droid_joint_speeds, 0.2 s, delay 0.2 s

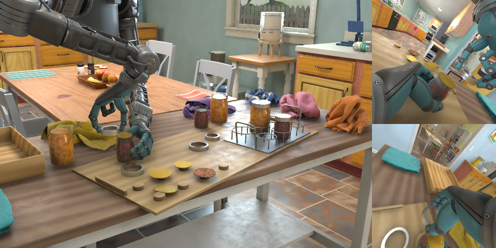R joints 63 83 -91 123 87 -102 -155, 261 -411 136, 0 0 -100, -95 -30 0, 49, tips 15 14 124, 24 79 126, 6 79 125, -10 43 56. L joints 12 -8 -69 69 36 -9 47, 284 -351 48, -32 -87 -37, -93 35 -2, 52, tips 15 -12 124, 21 -79 125, 4 -79 125, -12 -77 121. Torso joints 464. Base. Camera 747 -1437 496, -23 93 -30, 97 25 1

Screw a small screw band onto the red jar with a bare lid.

[-0.03, -0.23, -0.01, -0.03, -0.08, -0.06, 0.00, 0.64, 0.000, -0.005, 0.002, 0.000, 0.000, 0.000, 0.000, 0.000, 0.000, 0.000, 0.000, 0.000, 0.01, 0.00, 0.00, 0.00, 0.01, 0.00, 0.00, 0.62, 0.000, 0.000, 0.000, 0.000, 0.005, -0.005, 0.000, 0.000, 0.000, 0.000, 0.000, 0.000, 0.000, 0.000, 0.000, 0.00]
